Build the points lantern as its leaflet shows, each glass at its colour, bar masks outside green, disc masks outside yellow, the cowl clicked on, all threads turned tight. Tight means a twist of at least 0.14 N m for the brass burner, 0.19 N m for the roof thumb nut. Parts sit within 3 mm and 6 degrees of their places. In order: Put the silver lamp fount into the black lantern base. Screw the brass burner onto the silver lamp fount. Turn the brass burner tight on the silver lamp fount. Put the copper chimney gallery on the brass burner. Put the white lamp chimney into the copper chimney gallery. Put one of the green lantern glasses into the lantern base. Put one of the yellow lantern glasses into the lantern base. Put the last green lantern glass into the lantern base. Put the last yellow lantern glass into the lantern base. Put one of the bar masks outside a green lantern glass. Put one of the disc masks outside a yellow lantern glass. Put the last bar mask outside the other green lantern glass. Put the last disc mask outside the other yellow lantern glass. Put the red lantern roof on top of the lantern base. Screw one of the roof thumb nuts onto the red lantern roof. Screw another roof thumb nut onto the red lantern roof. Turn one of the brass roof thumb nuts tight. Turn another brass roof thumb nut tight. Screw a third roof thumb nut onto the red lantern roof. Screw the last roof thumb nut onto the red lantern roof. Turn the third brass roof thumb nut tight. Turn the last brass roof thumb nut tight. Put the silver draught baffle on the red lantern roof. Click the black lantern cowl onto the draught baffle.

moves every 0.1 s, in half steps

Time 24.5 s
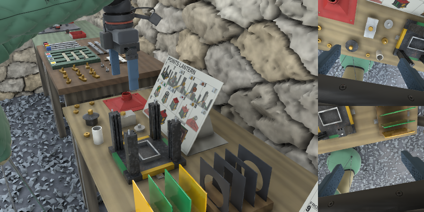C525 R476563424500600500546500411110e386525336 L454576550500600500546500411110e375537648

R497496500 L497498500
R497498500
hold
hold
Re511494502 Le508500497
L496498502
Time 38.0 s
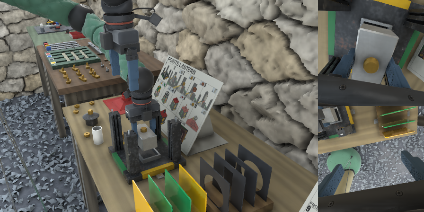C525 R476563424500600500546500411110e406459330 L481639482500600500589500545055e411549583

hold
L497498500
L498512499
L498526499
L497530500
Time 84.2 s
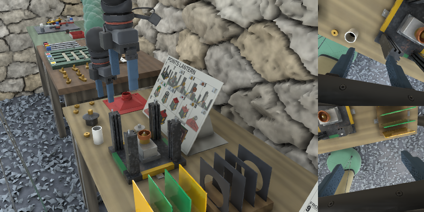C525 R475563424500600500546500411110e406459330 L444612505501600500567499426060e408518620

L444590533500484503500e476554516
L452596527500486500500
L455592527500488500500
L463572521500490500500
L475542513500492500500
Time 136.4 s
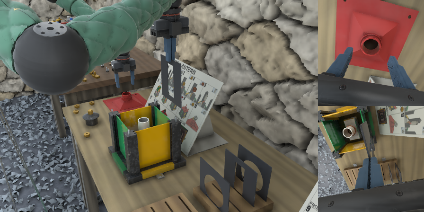C525 R504570486500600500589500545002e452532372 L451637604500600500589500545068e357526669

R469548545
R483548522
R493532505
hold
hold
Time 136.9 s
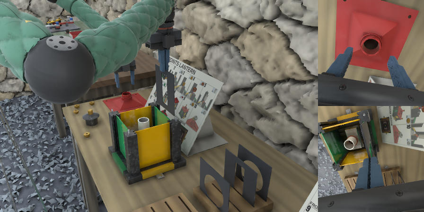C525 R500580492499600500589500545002e452537375 L451637604500600500589500545068e357526669

hold
hold
hold
R499502502
R499510502
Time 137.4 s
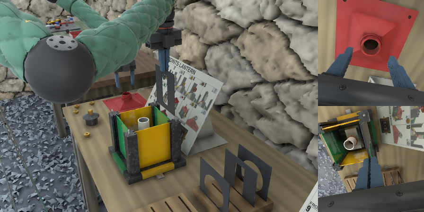C525 R500580492500600500589500545002e452538376 L451637604500600500589500545068e357526669

R497512500
R497508500
R496506502
R496504502
hold
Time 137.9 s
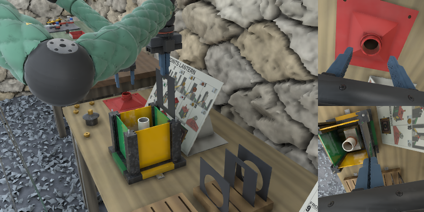C525 R501584492500600500589500545002e452539376 L451637604500600500589500545068e357526669

R497498500
hold
hold
R497512500
R497534500
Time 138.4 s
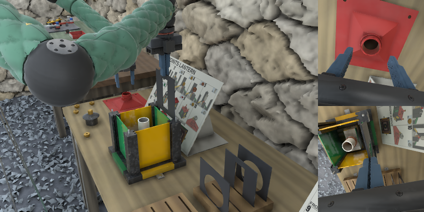C525 R501585492499600500589500545002e451539376 L451637604500600500589500545068e357526669

R496560502
R497578500
R496586499
R497586500
R496578502
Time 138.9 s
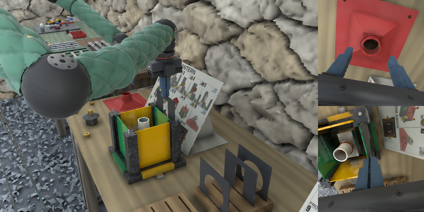C525 R501606492499600500589501545002e448546377 L451637604500600500589500545068e357526669

R496568502
R497546500500500497500
R497524500
R497512500
R497512500500500500520
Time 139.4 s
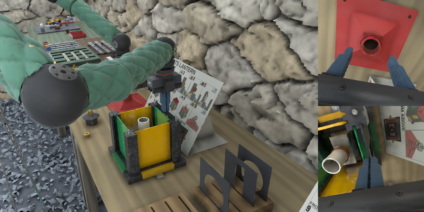C525 R500618492500600500589500545002e447551378 L451637604500600500589500545068e357526669

hold
hold
R497498500
R497494500
R498480496
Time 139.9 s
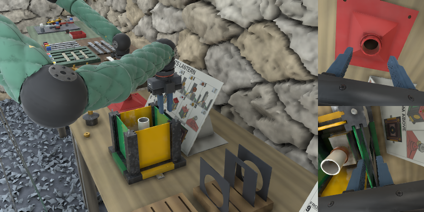C525 R500619492500600500589500545022e447551378 L451637604500600500589500545068e357526669

R501460490
R511444467
R519438442
R526448419
R529466406e486454453
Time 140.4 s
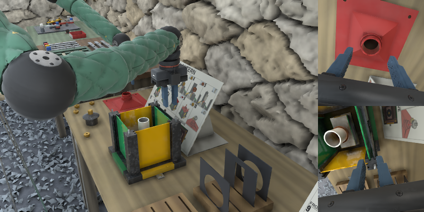C525 R505607478500600500589500545022e445542369 L451637604500600500589500545068e357526669

R533482401e483456453
R536490401
R534496400
R534496400
R533496401
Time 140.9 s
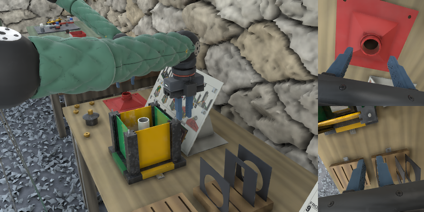C525 R515605452500600500589500545022e438529354 L451637604500600500589500545068e357526669

R532496400
R533496399
R533494401
R533496401
R533496401
